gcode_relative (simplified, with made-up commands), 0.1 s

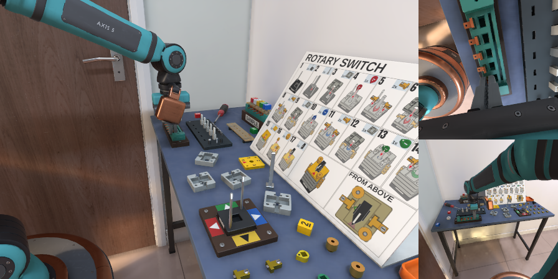R 513 248 820, 0 0 -100, 99 12 0, 3. Camera 487 -517 1119, 17 90 -40, 98 -19 0

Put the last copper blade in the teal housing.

G91 G1 X0.0 Y0.0 Z0.0 A0.0 B0.0 C0.0 S13.6
